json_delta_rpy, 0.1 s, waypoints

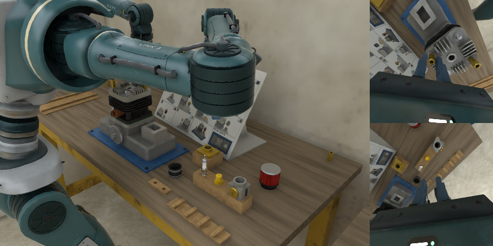R 322 -331 263, 1 0 -100, -60 -80 0, 22. L 385 33 226, 0 0 -100, -62 78 0, 21. Base. Camera -237 -821 619, 61 65 -46, 73 -69 0

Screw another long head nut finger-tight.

{"right": {"position": {"x": 0.0, "y": 0.1, "z": 0.0}, "rotation": {"roll": -0.2, "pitch": 0.1, "yaw": 0.1}}, "left": {"position": {"x": -0.4, "y": -0.6, "z": 0.4}, "rotation": {"roll": 0.1, "pitch": 0.1, "yaw": 5.3}, "grip": 0.02}}
